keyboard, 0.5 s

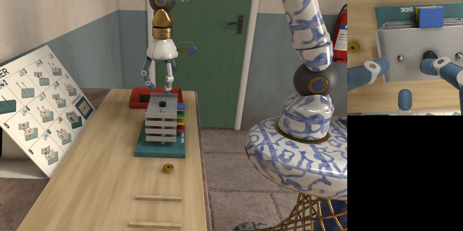R -30 300 799, 0 100 0, -57 0 -82, 42, tips 0 -30 146, 24 14 146, -25 14 146. Base. Camera 487, 1 45 89, 100 -2 0

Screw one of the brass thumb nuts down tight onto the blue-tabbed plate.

> a6 f39 w103 e6 z5
